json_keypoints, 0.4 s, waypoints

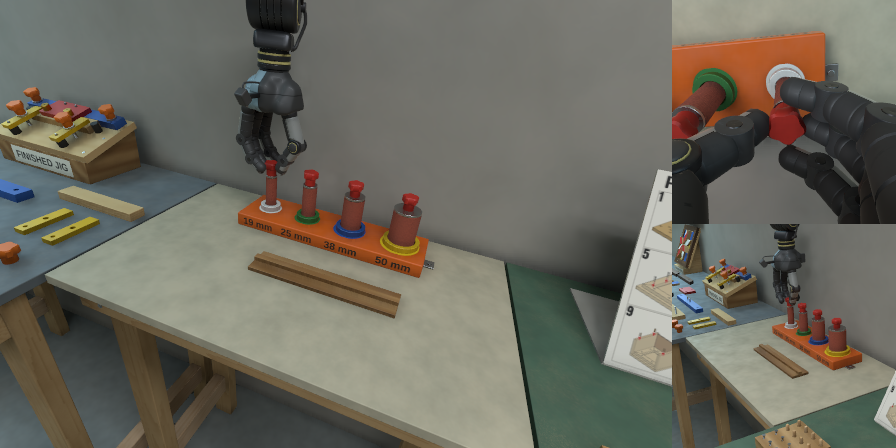R 708 -203 140, 0 -1 -100, 39 92 0, 23, tips 0 -22 175, 30 6 173, 0 23 179, -30 7 173. Camera 49 -370 384, 87 2 -49, 9 -99 12
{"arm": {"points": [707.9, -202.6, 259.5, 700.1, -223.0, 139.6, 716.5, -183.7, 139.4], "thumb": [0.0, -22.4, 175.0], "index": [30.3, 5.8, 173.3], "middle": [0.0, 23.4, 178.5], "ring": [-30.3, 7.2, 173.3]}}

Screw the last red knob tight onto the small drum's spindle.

{"arm": {"points": [706.1, -199.9, 261.4, 693.2, -204.6, 141.4, 719.3, -195.7, 141.4], "thumb": [0.0, 2.3, 165.0], "index": [30.3, 4.0, 173.3], "middle": [0.0, 0.1, 170.9], "ring": [-30.3, 5.5, 173.4]}}
